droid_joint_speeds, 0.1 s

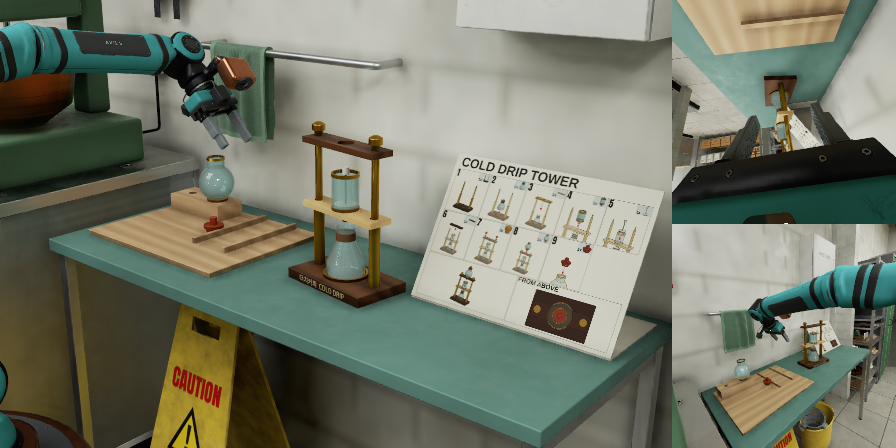R joints -12 -1 98 -41 79 88, 684 -9 1037, 23 -60 -76, 93 36 -1, 71. Camera -262 -1679 1466, 56 77 -31, 81 -59 0

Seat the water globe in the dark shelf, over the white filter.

[-0.39, -0.13, 0.41, -0.51, -0.89, -0.30, 0.35]
